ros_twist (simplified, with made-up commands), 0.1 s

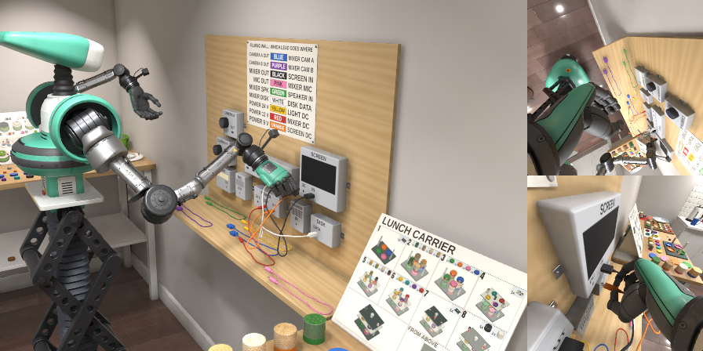R 553 -468 223, 48 -11 -87, -4 -99 10, 0, tips 18 35 106, 20 56 108, 6 45 62, -10 43 55, -22 42 50. L 406 253 408, 35 -91 -21, -10 -25 96, 20, tips 15 -29 124, 21 -64 125, 4 -65 125, -12 -65 122, -28 -67 109. Base. Camera -347 -1742 737, 51 82 -28, 85 -53 1

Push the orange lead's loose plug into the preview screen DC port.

right_twist: {linear: {x: 0.000, y: 0.000, z: 0.000}, angular: {x: 0.00, y: 0.00, z: 0.00}}
right_gripper: {position: 0.000}
right_thumb: {thumb_x: 0.000, thumb_y: 0.000, thumb_z: 0.000}
right_index: {index_x: 0.000, index_y: 0.000, index_z: 0.000}
right_middle: {middle_x: 0.000, middle_y: 0.000, middle_z: 0.000}
right_ring: {ring_x: 0.000, ring_y: 0.000, ring_z: 0.000}
right_little: {little_x: 0.000, little_y: 0.000, little_z: 0.000}
left_twist: {linear: {x: 0.000, y: 0.000, z: 0.000}, angular: {x: 0.00, y: 0.00, z: 0.00}}
left_gripper: {position: 0.020}
left_thumb: {thumb_x: 0.000, thumb_y: 0.000, thumb_z: 0.000}
left_index: {index_x: 0.000, index_y: 0.000, index_z: 0.000}
left_middle: {middle_x: 0.000, middle_y: 0.000, middle_z: 0.000}
left_ring: {ring_x: 0.000, ring_y: 0.000, ring_z: 0.000}
left_little: {little_x: 0.000, little_y: 0.000, little_z: 0.000}
cmd_vel: {linear: {x: 0.000, y: 0.000}, angular: {z: 0.00}}
